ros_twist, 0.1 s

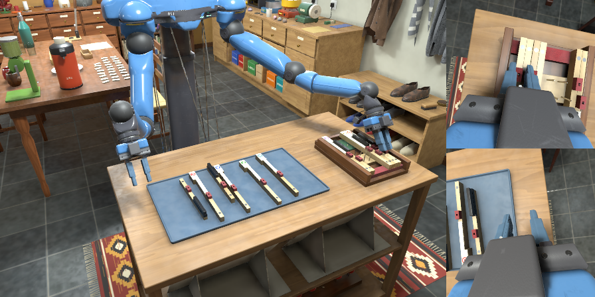R 653 -395 128, 61 1 -79, 2 -100 0, 34. L 799 494 76, 61 -2 -79, -2 -100 0, 18. Base. Camera 1559 -523 775, -78 35 -52, 43 90 -2

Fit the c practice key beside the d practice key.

right_twist: {linear: {x: 0.000, y: 0.000, z: 0.000}, angular: {x: 0.00, y: 0.00, z: 0.00}}
right_gripper: {position: 0.034}
left_twist: {linear: {x: 0.001, y: 0.000, z: 0.062}, angular: {x: 0.00, y: 0.00, z: 0.00}}
left_gripper: {position: 0.018}
cmd_vel: {linear: {x: 0.000, y: 0.000}, angular: {z: 0.00}}
